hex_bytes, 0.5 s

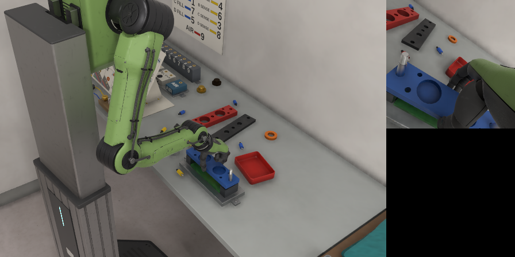R 87 1011 1142, -3 100 3, 81 1 58, 52, tips 15 13 124, 24 80 125, 6 80 125, -10 43 56. Base. Camera 1085, 1 60 80, 100 -2 0

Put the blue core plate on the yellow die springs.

7FA7F98537F581D80579B7E768184C8108B58198098AF827800800800800800800
